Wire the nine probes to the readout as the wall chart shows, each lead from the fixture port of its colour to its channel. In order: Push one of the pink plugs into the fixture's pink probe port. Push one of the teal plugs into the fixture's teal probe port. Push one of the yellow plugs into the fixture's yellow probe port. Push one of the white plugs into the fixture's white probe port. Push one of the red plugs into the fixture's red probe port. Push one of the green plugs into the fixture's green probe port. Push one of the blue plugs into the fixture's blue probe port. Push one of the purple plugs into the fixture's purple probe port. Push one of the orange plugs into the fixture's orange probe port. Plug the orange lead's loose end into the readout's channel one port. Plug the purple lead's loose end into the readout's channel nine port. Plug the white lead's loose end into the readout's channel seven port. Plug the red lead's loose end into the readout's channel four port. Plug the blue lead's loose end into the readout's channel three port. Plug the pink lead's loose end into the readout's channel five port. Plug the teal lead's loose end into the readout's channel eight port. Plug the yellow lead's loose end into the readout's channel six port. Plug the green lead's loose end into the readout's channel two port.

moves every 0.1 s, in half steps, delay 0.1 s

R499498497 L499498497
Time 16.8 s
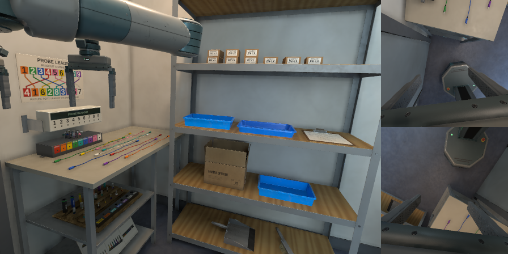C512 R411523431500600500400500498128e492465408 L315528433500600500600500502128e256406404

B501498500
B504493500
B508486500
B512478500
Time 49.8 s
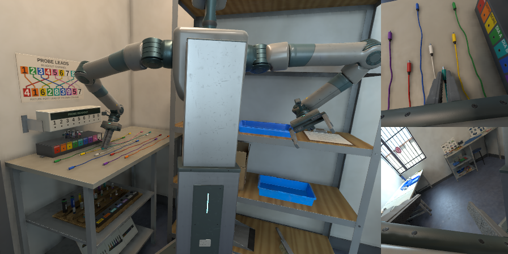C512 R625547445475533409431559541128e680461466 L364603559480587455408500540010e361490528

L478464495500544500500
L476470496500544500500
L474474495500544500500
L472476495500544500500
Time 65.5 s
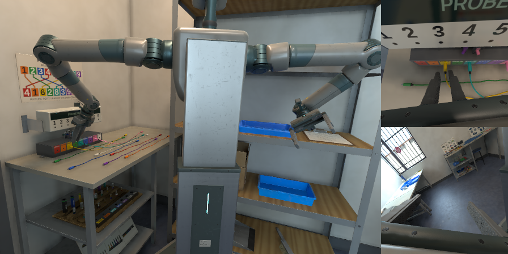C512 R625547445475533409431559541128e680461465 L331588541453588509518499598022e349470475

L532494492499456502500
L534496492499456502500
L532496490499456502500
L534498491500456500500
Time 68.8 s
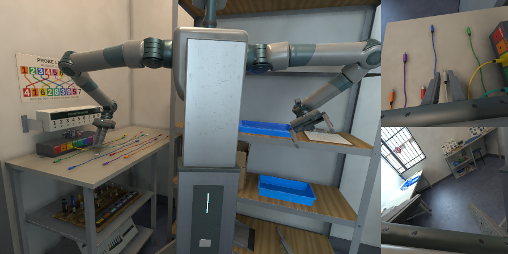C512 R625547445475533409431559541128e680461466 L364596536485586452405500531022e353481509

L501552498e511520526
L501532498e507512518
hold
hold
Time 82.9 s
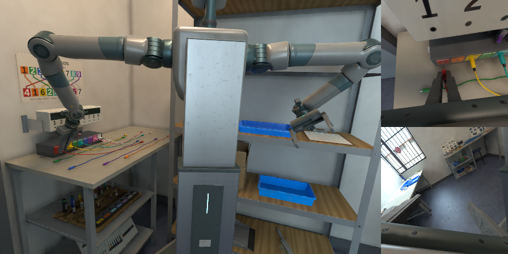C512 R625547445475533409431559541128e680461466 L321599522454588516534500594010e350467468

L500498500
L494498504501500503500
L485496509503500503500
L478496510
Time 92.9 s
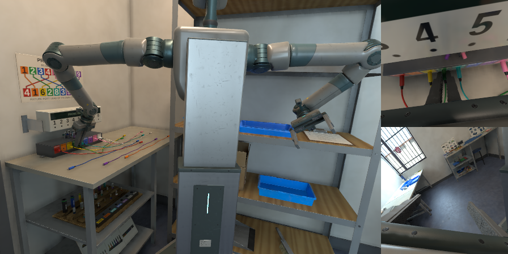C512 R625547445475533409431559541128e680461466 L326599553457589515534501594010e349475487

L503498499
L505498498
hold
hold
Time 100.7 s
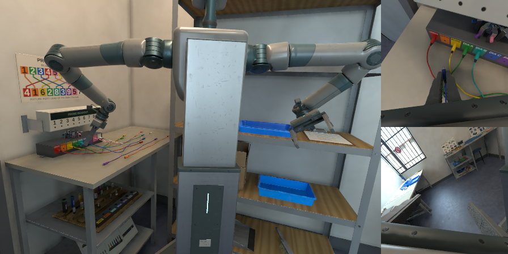C512 R625547445475533409431559541128e680461465 L347592539451587491483500599010e349476490

L487502581501546498500
L484504584500546500500
L482510588502546501500
L477516590502544501500
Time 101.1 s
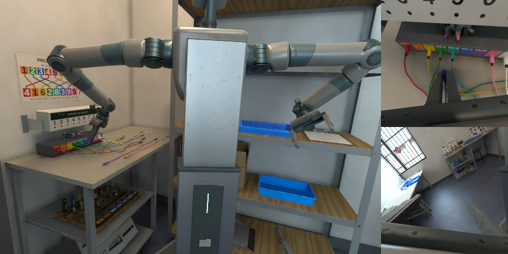C512 R625547445475533409431559541128e680461465 L345593552451587503508501600010e350477494

L470528583501538498500
L467534569501528498500
L476526542502516501500
L488512519502508501500
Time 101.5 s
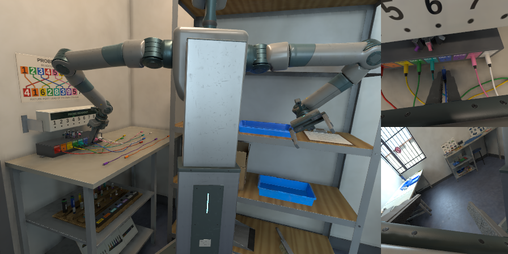C512 R625547445475533409431559541128e680461465 L339598568454588515532501595010e351479500

hold
hold
hold
L494496500
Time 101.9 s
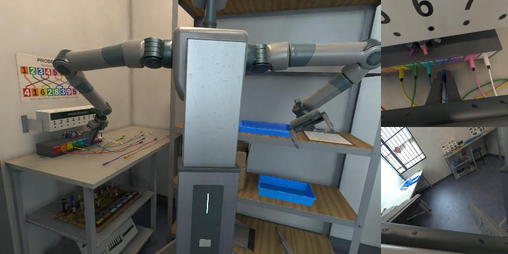C512 R625547445475533409431559541128e680461465 L338599570454587517534500594010e351480501

L486494503500498500500
L478494506
L473496508
L470498509
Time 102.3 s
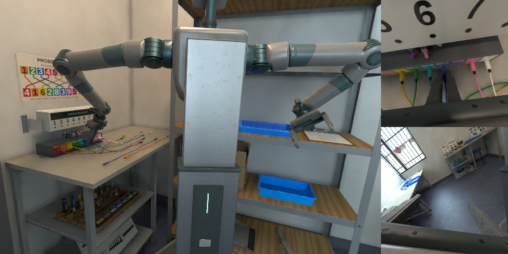C512 R625547445475533409431559541128e680461465 L335599571454587516534500594010e351480501

L470498509
L473498508
L475498507
hold
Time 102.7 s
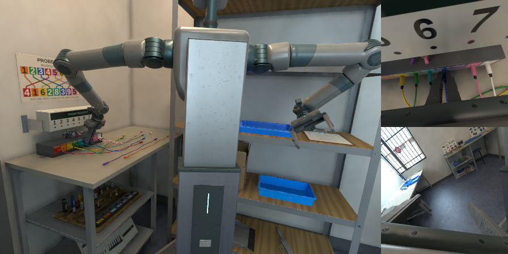C512 R625547445475533409430559541128e680461465 L333599571456588516534500594010e351480501

hold
L494498500
L503498497
L506498496
hold
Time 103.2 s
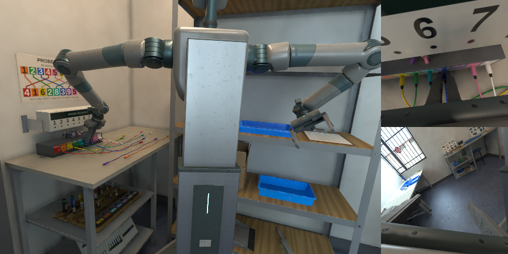C512 R625547445475533409431559541128e680461465 L333599571455588516534500594010e351480501

hold
hold
L504498495500500500512
hold
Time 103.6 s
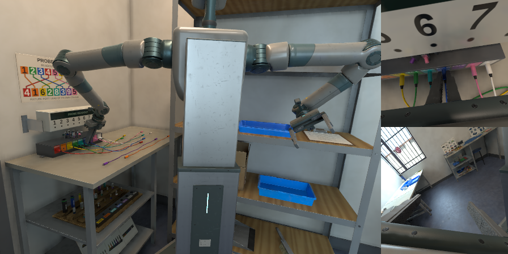C512 R625547445475533409431559541128e680461465 L333599571454587516534500594010e351480501

hold
hold
L503494499
L510474496
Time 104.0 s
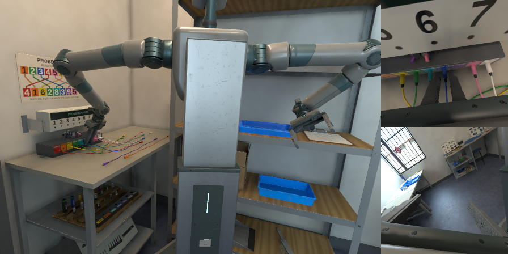C512 R625547445475533409431559541128e680461465 L334599571454587516534500594022e351480501

L523452488500498500500
L540442467500488500500
L557448448500476500500
L560464434500466500500
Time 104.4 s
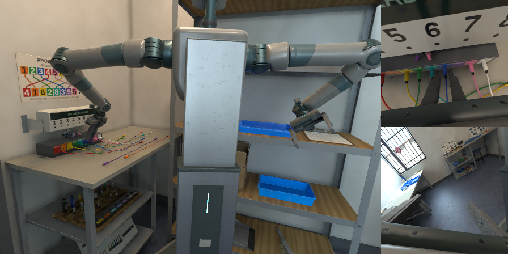C512 R625547445475533409431560541128e680461465 L337592569454587515532500595022e350478497

L558478429500460500500
L554490429500456500500
L550494432500454500500
L547496435500454500500e503502519
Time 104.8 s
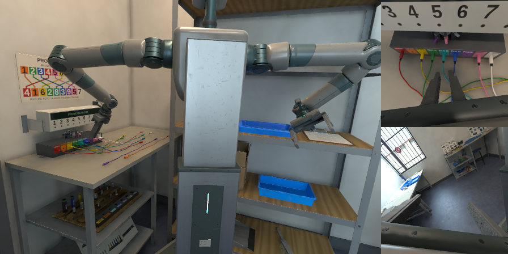C512 R625547445475533409431559541128e680461465 L347588559451587507513500599022e350477494

L544498436497454501500
L543500440497456501500
L544502441498456499500
L542502442500456500500
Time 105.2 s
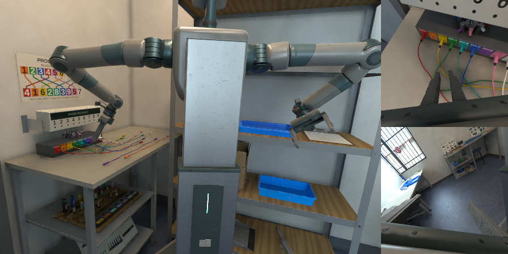C512 R625547445475533409431559541128e680461466 L356587547451587491481500598022e350477497

L542500442500454500500
L542502442500454500500
L542504442498454499500
L544504442498456499500
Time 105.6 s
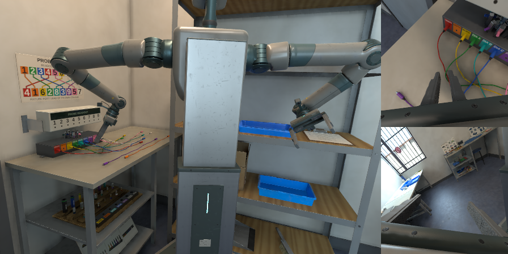C512 R625547445475533409431559541128e680461466 L364588537456587478455499589022e351478499

L544504442498456499500
L546506441500456500500
L546506441500454500500
L547508440500454500500
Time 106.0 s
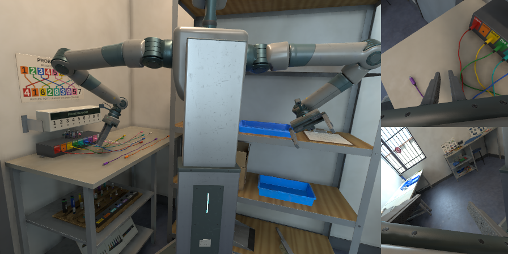C512 R625547445475533409431559541128e680461466 L372589527463587467433500574022e351479499

L549508436498456499500
L552512433498456499500
L556514428498456499500
L559522427500460500500
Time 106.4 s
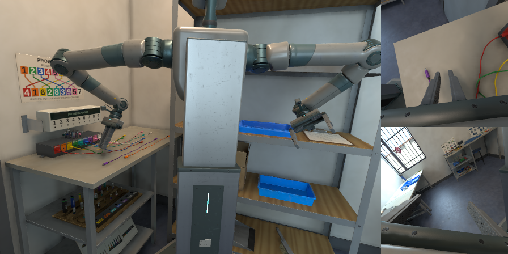C512 R625547445475533409431559541128e680461466 L381590516474587458415500553022e351480497

L556528428500466500500
L538522451500478500500
L519510475
L505502493
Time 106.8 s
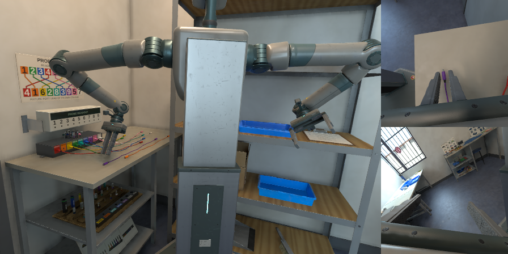C512 R625547445475533409431559541128e680461466 L390595504483587453406500533022e351482496

hold
hold
L497528501
L496554500e507524529
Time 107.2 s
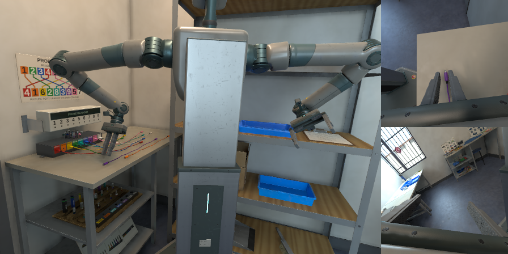C512 R625547445475533409431559541128e680461466 L391595503484587453405500532022e351482496

L496564500500502500500e510528539
L497554501
L500532500
hold
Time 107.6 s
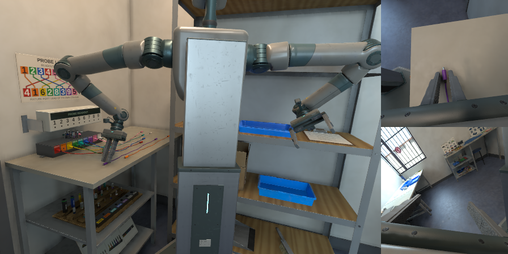C512 R625547445475533409431559541128e680461465 L390606504484586452405500533022e352486501

hold
hold
L499500497500500500478
hold
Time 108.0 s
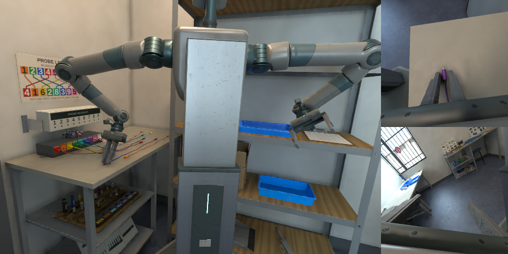C512 R625547445475533409431559541128e680461466 L390607504484587453406500533022e352487502

hold
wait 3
L489474517501508498500
L477452538501518498500
L464442561501530498500
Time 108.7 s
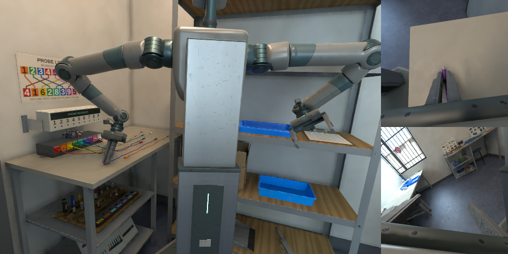C512 R625547445475533409431559541128e680461466 L390606504483587453406500534010e352487502

L456452573500538500500
L451464579499544502500
L451472579501546503500
L455480576502548501500
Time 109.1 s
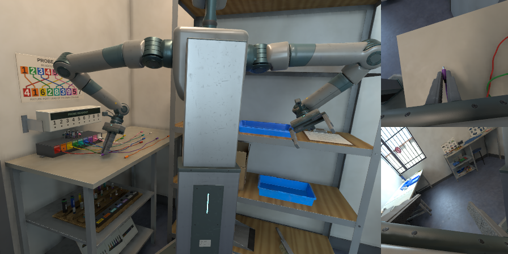C512 R625547445475533409431559541128e680461466 L382597516475587458415501553010e352483502

L456482573502548501500
L459486567500546500500
L459488567502546501500
L459490567502546501500
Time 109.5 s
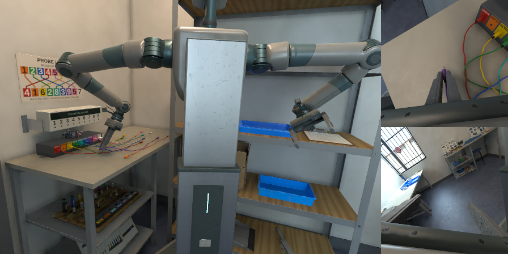C512 R625547445475533409431559541128e680461466 L375594528465587466431501573010e352482504

L461492568502548501500e502492512
L461492566500548500500
L461494566500546500500
L459496565502546501500
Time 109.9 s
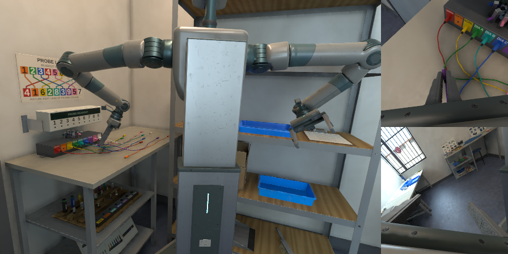C512 R625547445475533409431559541128e680461466 L367592542456587479458500591010e352481506

L461498568502546501500
L458498569502546501500
L457498571503546499500
L455502572503548499500
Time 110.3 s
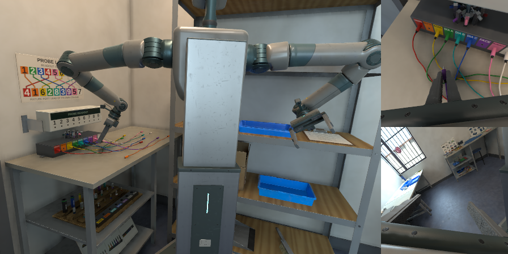C512 R625547445475533409431559541128e680461466 L360592554452587492485501599010e352481506

L454504574501548498500
L450510579500546500500
L446516582502544501500
L446526573502538501500e504502517
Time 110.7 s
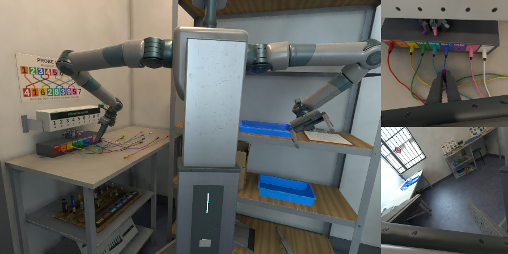C512 R625547445475533409431559541128e680461466 L351593567452588506514501599010e352480506

L447532558502530501500e506506522
L462524534
hold
hold
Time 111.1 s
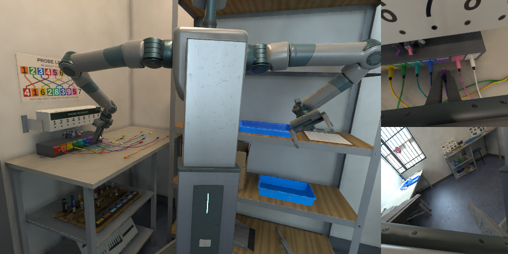C512 R625547445475533409431559541128e680461465 L342598579454587516533500594010e353481510

L501498498
hold
L500498500
L495498502
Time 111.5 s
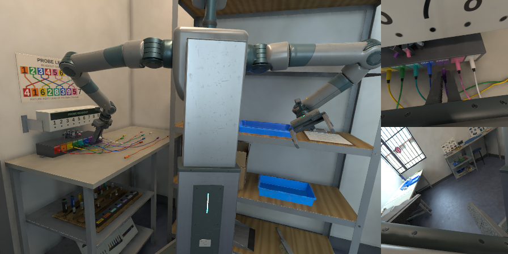C512 R625547445475533409431559541128e680461465 L341599579454587516533500594010e353481510

L487498505501502503500
L479498509
L475498509
L470498509
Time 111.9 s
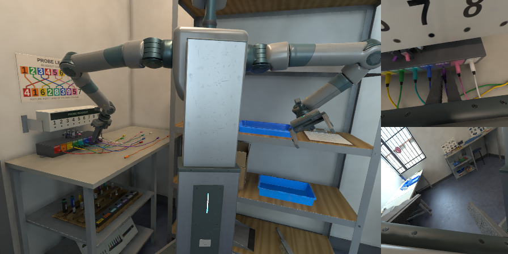C512 R625547445475533409431559541128e680461465 L339599580453587517534500594010e353481510

L469496513
L472498510
L475498509
hold
